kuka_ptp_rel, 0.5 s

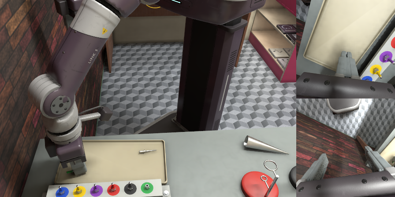R joints -23 20 35 92 0 33 23, 413 -38 196, 0 0 -100, 0 100 0, 94. L joints 3 90 -10 54 -1 49 -23, 589 223 21, -5 1 -100, 34 94 -1, 2. Torso joints 771. Camera 698 606 542, -49 -59 -65, -77 64 0

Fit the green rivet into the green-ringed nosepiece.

L: PTP_REL {A1 -0.07, A2 -0.66, A3 0.22, A4 0.87, A5 -0.14, A6 -0.54, A7 1.43}
L: GRIP(0.0)
